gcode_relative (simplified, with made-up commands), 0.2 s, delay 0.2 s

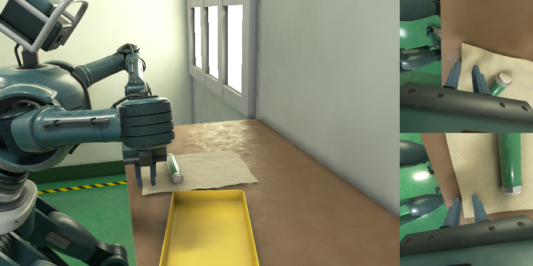R 293 -84 823, 0 20 -98, 100 0 0, 25. L 292 93 825, 0 -19 -98, 100 1 0, 25. Base. Camera 259 -1034 1266, 18 93 -31, 98 -20 -2

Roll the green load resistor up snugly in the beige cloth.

T1 G91 G1 X-0.1 Y0.2 Z-4.8
T2 G91 G1 X-0.1 Y0.2 Z-4.2
